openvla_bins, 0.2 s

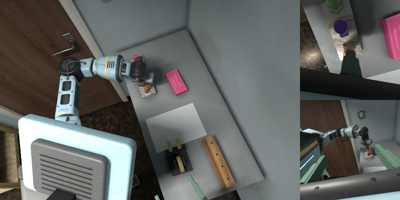R 78 280 669, -47 -77 44, 88 -47 10, 110. L -25 -98 1175, 13 17 98, 98 13 -16, 0. Base. Camera 1171, -11 -37 -92

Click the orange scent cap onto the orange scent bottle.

128 128 128 128 128 128 255 129 129 131 128 128 128 0 128 128 128
